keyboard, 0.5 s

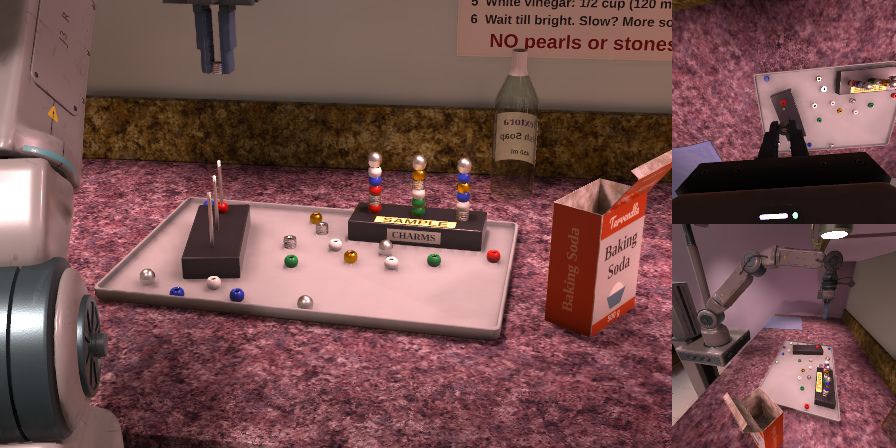R -146 271 1158, 0 100 0, 97 0 -24, 14. Base. Camera 494, 0 39 92, 100 1 0

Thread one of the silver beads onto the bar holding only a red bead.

> a5 f68 s10 x5
